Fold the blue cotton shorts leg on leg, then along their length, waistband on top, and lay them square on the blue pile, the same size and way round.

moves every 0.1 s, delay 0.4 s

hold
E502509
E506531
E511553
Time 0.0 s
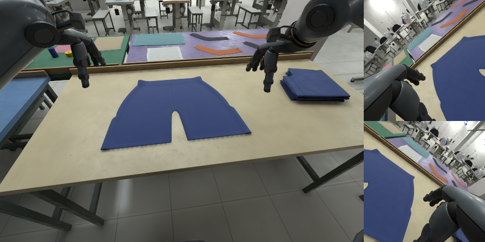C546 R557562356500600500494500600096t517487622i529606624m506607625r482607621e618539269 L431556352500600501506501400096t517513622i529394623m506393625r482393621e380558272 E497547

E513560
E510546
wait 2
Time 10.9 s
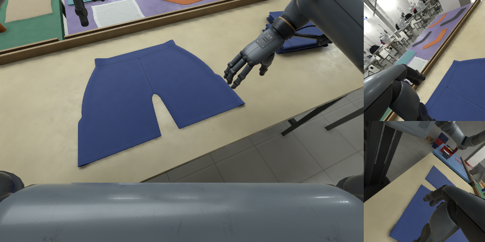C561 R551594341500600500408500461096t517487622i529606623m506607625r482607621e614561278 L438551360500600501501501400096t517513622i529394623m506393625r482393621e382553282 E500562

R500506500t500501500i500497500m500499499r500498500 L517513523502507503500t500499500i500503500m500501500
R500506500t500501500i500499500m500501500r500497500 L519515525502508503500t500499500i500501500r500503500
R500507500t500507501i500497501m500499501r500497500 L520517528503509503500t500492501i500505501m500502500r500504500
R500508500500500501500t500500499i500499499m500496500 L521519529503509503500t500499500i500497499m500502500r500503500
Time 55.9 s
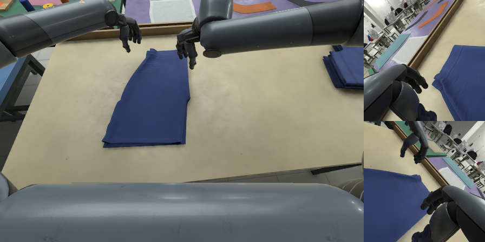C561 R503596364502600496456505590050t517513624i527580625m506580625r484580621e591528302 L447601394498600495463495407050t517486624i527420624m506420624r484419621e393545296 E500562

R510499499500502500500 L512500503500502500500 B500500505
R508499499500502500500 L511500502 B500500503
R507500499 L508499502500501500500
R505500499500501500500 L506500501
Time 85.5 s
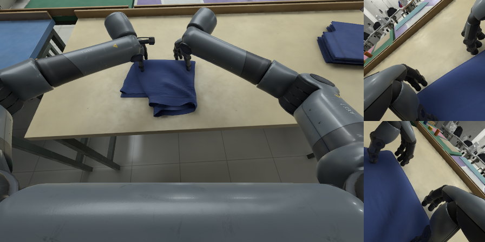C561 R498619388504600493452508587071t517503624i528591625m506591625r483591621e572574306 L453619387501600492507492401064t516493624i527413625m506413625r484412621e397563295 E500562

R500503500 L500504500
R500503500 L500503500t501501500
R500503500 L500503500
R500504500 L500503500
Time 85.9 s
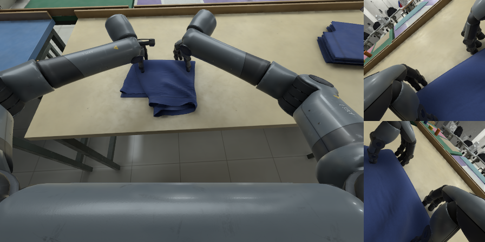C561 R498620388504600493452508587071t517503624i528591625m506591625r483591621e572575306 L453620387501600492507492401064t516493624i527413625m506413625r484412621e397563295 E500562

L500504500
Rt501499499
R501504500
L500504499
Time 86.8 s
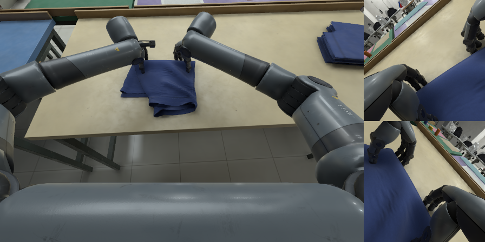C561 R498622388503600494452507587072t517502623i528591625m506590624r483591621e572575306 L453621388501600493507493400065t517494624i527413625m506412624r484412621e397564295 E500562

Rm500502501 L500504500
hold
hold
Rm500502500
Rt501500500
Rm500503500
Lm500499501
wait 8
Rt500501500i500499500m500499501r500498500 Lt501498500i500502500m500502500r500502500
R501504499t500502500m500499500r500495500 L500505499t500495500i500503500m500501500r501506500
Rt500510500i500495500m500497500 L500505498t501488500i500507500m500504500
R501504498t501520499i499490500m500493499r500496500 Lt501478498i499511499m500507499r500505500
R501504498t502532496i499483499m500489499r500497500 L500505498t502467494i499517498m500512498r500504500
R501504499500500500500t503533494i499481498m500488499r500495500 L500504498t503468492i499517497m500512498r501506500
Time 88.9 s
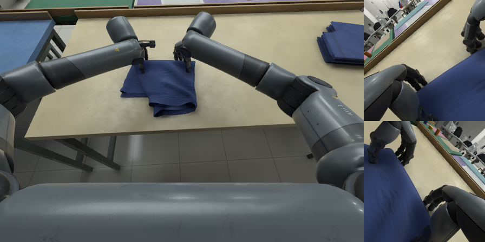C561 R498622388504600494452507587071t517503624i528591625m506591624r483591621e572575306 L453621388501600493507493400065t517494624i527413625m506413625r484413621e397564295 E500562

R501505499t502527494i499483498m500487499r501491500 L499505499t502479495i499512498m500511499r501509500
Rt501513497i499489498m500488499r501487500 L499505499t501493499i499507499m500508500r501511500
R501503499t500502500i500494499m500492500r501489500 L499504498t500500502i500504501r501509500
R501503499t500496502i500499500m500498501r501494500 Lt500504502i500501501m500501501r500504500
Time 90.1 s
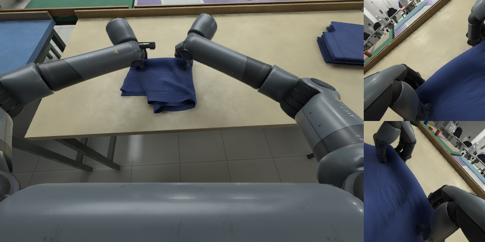C561 R499622386503600494452507587028t517528622i526572624m506573624r485573621e574576305 L453621385501600493507493400027t517472622i526429625m506428624r485428621e396564294 E500562

Rt503529489i499482495m500491497 L499505497t504472490i499517495m500509497r500502500
R501505499t503525490m500492498r500497500 Lt504475490i499514495r500503500
R501504499t503518492i499487496m500493498r500496500 L498505499i499514496m500507499
R502504498m500494499 L498505498m500508498r500503500
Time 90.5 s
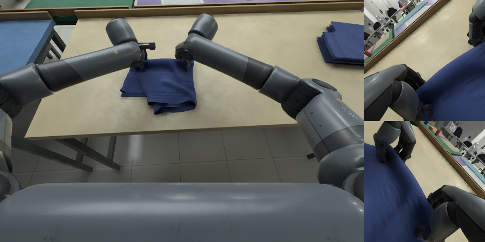C561 R499621385504600494452507587027t517527623i526571624m506571624r486568621e575576304 L454621385501600493507493400024t517471622i525432624m506430624r486433621e395564294 E500562

R502505498t503517493i499487496m500494499r500497500 L499505498t503479491i499515495r500503499
R502504498i499486496m500493499r500497500 L499505498t503479491i499517495m500509497r500504499
R502504498t502517492i499485496r500497500 L498505497
R502505498t502518492i499484496m500492498r500496500 L498505497
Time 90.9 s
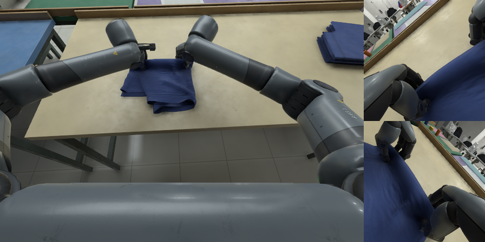C561 R499622384503600494452507587005t518542619i525563623m506564623r486565621e575577304 L454621383501600493506493400011t517462620i525436623m506434624r486435622e395564293 E500562

R503505497i499483494m500492497 L499505497t504478491i499518494m500510497r500503500
Rt503519491i499483494m500491497 Lr500503500
Rt503520491r500497499 Lr500504500
R502505500 L498505499t504477490i498518494m500510497
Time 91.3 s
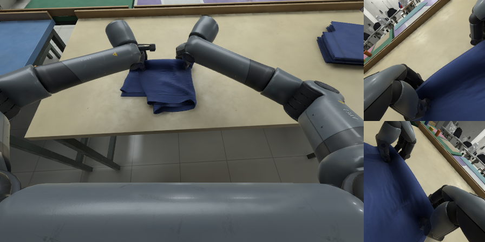C561 R499622383503600494452507587004t518543620i525564624m506563624r486562621e576577303 L454621383501600493506493400009t517461620i525436624m506434624r486437621e394564293 E500562

hold
Ri499482494m500491497r500498500 Lm500511496
Lt504476489i498519493r500504499
hold
Rt503521490
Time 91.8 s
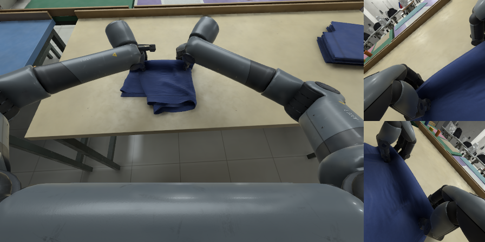C561 R500622383503600494452507587004t518543620i525563624m506563624r486560621e576577303 L454621382501600493506493400009t517461621i525436625m506435625r486439622e394564293 E500562

Rr500498499
hold
Rm500490497
R502500499e501497499 L498501499e500497500
R502492499r500498500e501489499 L498493499e500489500
R502484500t503522489i498481493m500491496e501481500 L498484499e500482500
R502477500m500491496r500498500e501478500 L499478499e500479500
R502476500e501478500 L499476500t504476489i499518494m500509497e500478501
R501481500e500480500 L499481500r500502499e501480501
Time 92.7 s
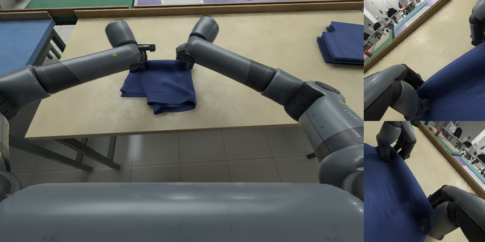C561 R500622382503600494452507587004t518542621i525563624m506562624r486559621e576577303 L454621382501600493506493400008t517460621i525437625m506436625r486440622e394564293 E500562

R501490501e500487499 L499490500e501487500
Rt503523489r500498499 Lt504475488i499518493m500510496r500503499
Lt504474488
hold
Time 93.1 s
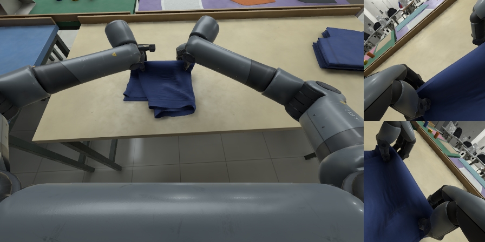C561 R500621382504600494452507587004t518542621i525563624m506561624r486558622e577577303 L454621382501600492507492401006t517460621i525438624m506438624r486441622e394564292 E500562

Lr500502500
Li498519493
hold
hold
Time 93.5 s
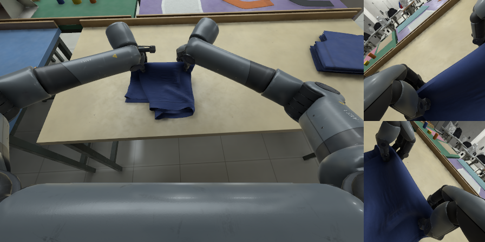C561 R500623382504600493452507587004t518542621i525563624m506561624r486558621e577577302 L454622381501600492507492401005t517460622i525439625m506439624r486442621e394564292 E500562

Lm500510496r500502499
hold
Lt504473487
R500497498 L500497499r500502500
R498493496 L501493497
R498490495500500501500 L502490495m500510496
R499488494 L501488494
R500486493499500500500 L500486494
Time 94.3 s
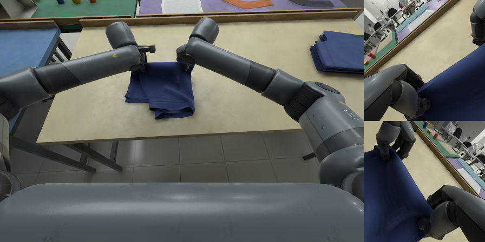C561 R500623382504600493452507587004t518542621i525563624m506561624r486557621e577577303 L454622381501600492507492401005t517461622i525439625m506439624r487443621e394564292 E500562

R500484493 L500484493499500500500r500502499
R499483492498500500500 L499483492498500500500
R499482492 L499482492498500500500
R499480492499500500500 L499481492498500500500
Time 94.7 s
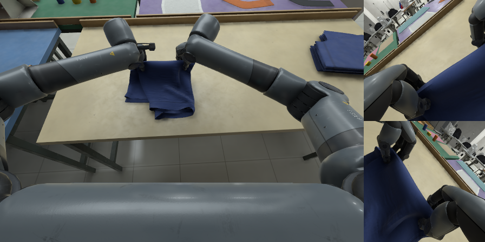C561 R499618380503600493452507587004t518542621i525562624m506561624r486557621e578577302 L454618379501600493507493401005t516461622i525439625m506439625r487443622e393563291 E500562

R498479491498499500500 L499479492
R498479491 L499478491498500500500
R498478491498500500500 L498478491i498519492
R498476492 L498476492498500500500m500510496
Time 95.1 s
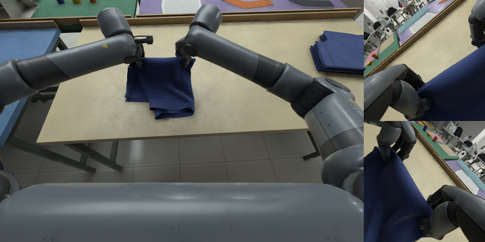C561 R499611376503600491452509587004t518542621i525562624m506561624r486557621e579574303 L454610376501600490507490401005t516461622i525439625m506439625r487444622e391560290 E500562

R498476492498500500500 L498476492498500501500e496486498
R498475491498501500500 L497475493498500501500e496485498
R497475491498502500500m500491496 L497475493498502500500
R497475491498503500500 L496475495497503500500
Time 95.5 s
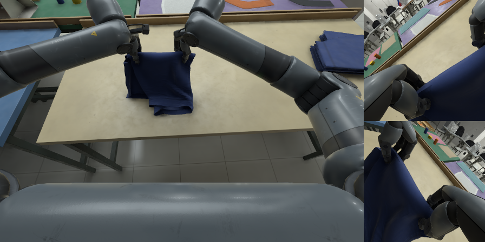C561 R498601372503599489451511587004t518542621i525562624m506561624r487557621e580572304 L453601372501599488507488401005t516461622i525439625m506439625r487444622e389556289 E500562

R496474489498505500500 L497474497498505500500
R496474488498507501500e498487505 L497474499498507500500
R496474488498507501500 L497474501498508500500
R496475488498508500500 L497475502498508500500
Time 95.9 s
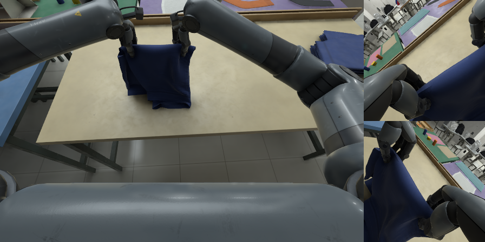C561 R497591369503599486453514587004t518542621i525562624m506561624r487557621e580568306 L452590369500599485505485401005t516461622i525439625m506439625r487444622e387550288 E500562

R495475488498509500500 L497475502498509500500
R494476489498510500500 L497476503498510501500
R494476489498510500500 L497477504499510501500
R494477489498510501500 L498478504499510500500
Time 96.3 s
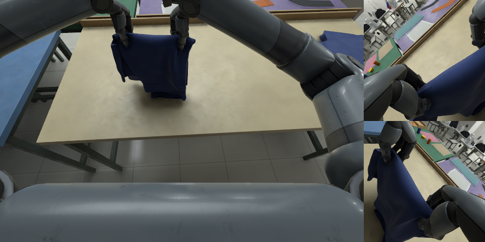C561 R495580363501599483462516591004t518542621i525562624m506561624r487557621e579563307 L450579368499598482495482402005t517461622i525439625m506439625r487444622e387545288 E500562

R494478489498510501500e493486505 L499478505498510500500
R494480490498510500500e496477505 L499480505498510501500
R495482492499509500500e498475504 L499482505499509501500
R495483492499508500500e500476502 L499483504499508500500
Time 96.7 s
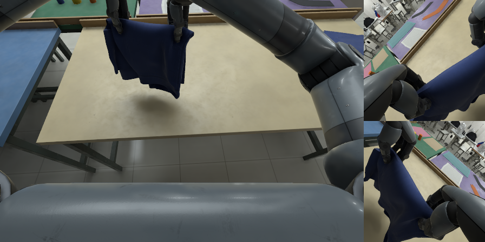C561 R493569358498598480476518595004t517542621i525562624m506561624r487557621e576558310 L449568370495598480481480404005t517461622i525439625m506439625r487444621e388542290 E500562

R495484493499508501500e500474502 L499485504499508500500
R495487494499507501500e500479501 L500486503500507500500
R496489495499506500500e498484501 L500489502500506501500e503497502
R497492497500504500500e498489500 L500492502500504501500e502495501
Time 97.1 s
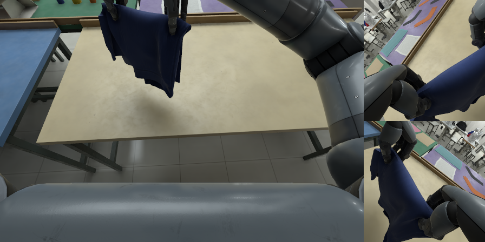C561 R490561354494598479490520597004t517542621i525562624m506561624r487557621e573550312 L448560372491597479467477408005t517461622i525439625m506439625r487444621e391539293 E500562

hold
hold
hold
hold
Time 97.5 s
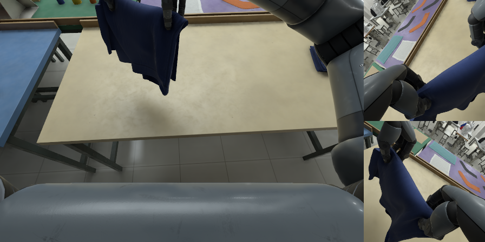C561 R488556352491597478500522598004t517542621i525562624m506561624r487557621e573541312 L448555373488597479458476412005t517460622i525439625m506439625r487444621e393537295 E500562

hold
hold
hold
hold
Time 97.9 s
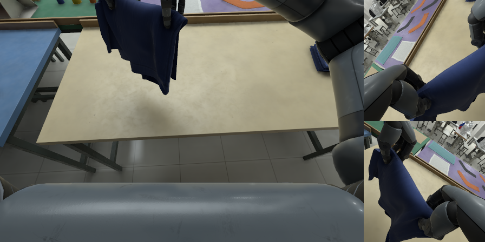C561 R488555352491597479501521598004t517542621i525562624m506561624r487557621e573540312 L448555373488597479458476413005t517460622i525439625m506439625r487444621e393536295 E500562

hold
hold
hold
hold
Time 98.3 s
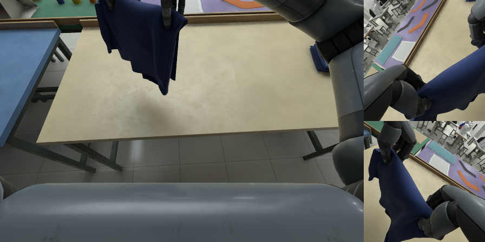C561 R488555352491597479500521598004t517542621i525562624m506561624r487557621e573540312 L448555373488597479458476413005t517460622i525439625m506439625r487444621e393536295 E500562

hold
hold
hold
hold
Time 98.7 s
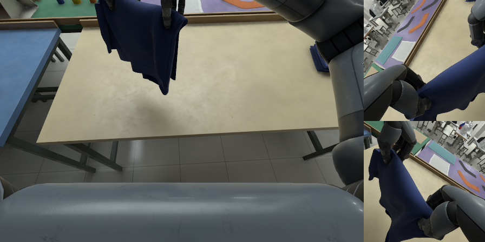C561 R488556352491597479500521598004t517542621i525562624m506561624r487557621e573540312 L448555373488597479458476413005t517460622i525439625m506439625r487444621e393536295 E500562

hold
hold
hold
hold
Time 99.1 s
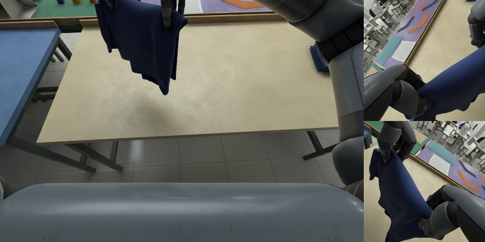C561 R488556352491597479500521598004t517542621i525562624m506561624r487557621e573540312 L448555373488597479458476413005t517460622i525439625m506439625r487444621e393536295 E500562

hold
hold
hold
hold
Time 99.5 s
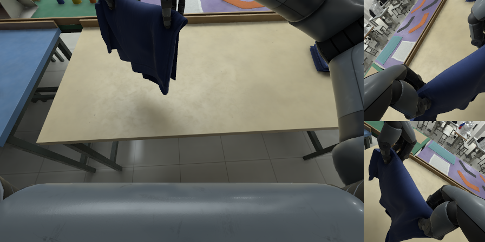C561 R488556352491597479500521598004t517542621i525562624m506561624r487557621e573540312 L448555373488597479458476413005t517460622i525439625m506439625r487444621e393536295 E500562

L499499500
R499499499 B500500498
R498499499 L498500499 B500500496
R498499499 L497500498500499500500 B500500493
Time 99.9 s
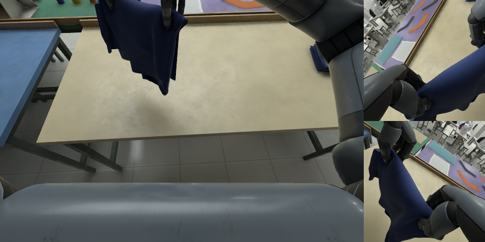C561 R488556352491597479500521598004t517542621i525562624m506561624r487557621e573540312 L448555373488597479458476413005t517460622i525439625m506439625r487444621e393536295 E500562

R498499499500499500500 L497499498 B500500492
R496499499 L496499498500499500500 B500500490
R494500499500498501500 L493500497500499500500 B500500489
R492500499 L490500497500498500500 B500500487
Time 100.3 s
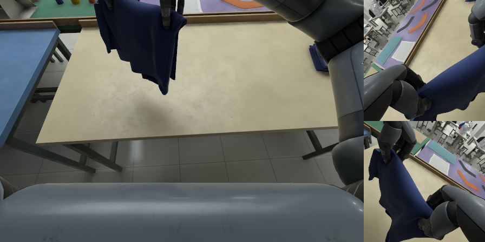C561 R487555352491597479500521598004t517542621i525562624m506561624r487557621e572540313 L447555373488597479458476412005t517460622i525439625m506439625r487444621e393536294 E500562

R490499499500498500500 L488499496500498500500 B500500486
R489499499500498500500 L487499495500498500500 B500500484
R488499498500497500500 L486499494500497500500 B500500483
R486499497500497500500 L485499494500497500500 B500500482
